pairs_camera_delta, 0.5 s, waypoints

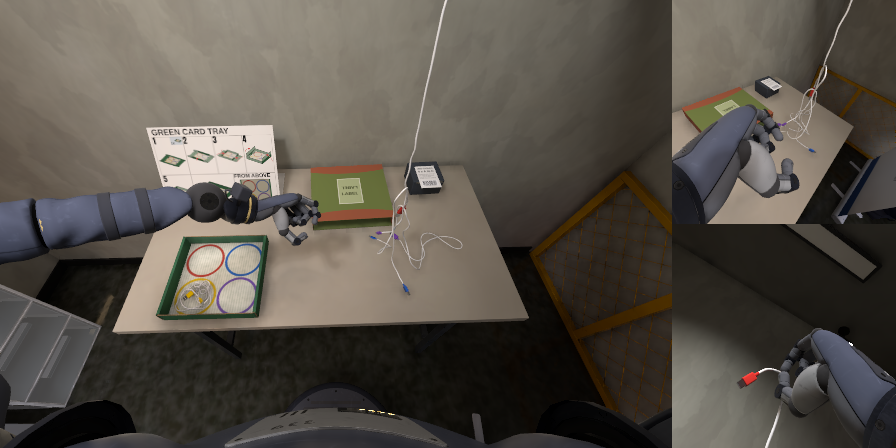R 107 -599 -107, -21 -77 60, -1 -61 -79, 0, tips 17 40 107, 19 53 108, 7 45 65, -10 42 57, -21 41 52. L -51 17 609, 65 68 34, -48 71 -51, 16, tips 17 -24 106, 17 -68 107, 6 -43 74, -10 -40 65, -22 -39 59. Base. Head 0 54. Camera 1629, 0 -58 -81

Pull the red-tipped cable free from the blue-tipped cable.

R: position x=+1 y=-1 z=+1 thumb thumb_x=+0 thumb_y=+5 thumb_z=-3 index index_x=+1 index_y=-5 index_z=-3 middle middle_x=+0 middle_y=-1 middle_z=+1 ring ring_x=-1 ring_y=+0 ring_z=+0 little little_x=+1 little_y=+0 little_z=+0 | L: position x=+87 y=-25 z=-2 rotation rx=-4.0 ry=-1.9 rz=-32.1 grip=-1 thumb thumb_x=+0 thumb_y=-1 thumb_z=+1 index index_x=+0 index_y=-1 index_z=+1 middle middle_x=+0 middle_y=+0 middle_z=+1 ring ring_x=+0 ring_y=+0 ring_z=+1 little little_x=+0 little_y=+0 little_z=+0 | base forward=+0 left=+0 turn_left=-0.1
